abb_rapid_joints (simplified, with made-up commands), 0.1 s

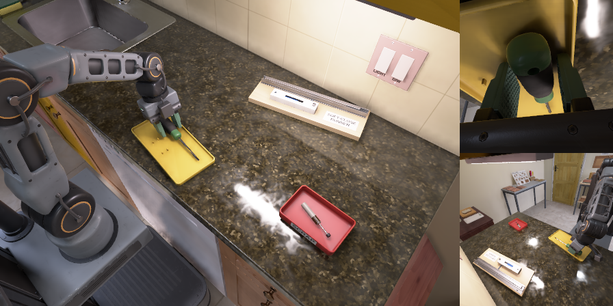R joints -11 3 122 -15 61 118, 397 19 21, -3 -24 -97, 99 -16 1, 42. Torso joints 404. Base. Camera 91 -520 686, 42 42 -80, 67 -74 -3
MoveAbsJ [-10.7,2.8,122.0,-15.5,60.7,118.3], v10, fine, tool0;
g_MoveTo 41.8;
Set_torso [404.1];
Set_base [0.0,0.0,0.0];

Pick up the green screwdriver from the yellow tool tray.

MoveAbsJ [-10.8,2.8,121.8,-15.4,60.8,118.3], v20, fine, tool0;
g_MoveTo 1.8;
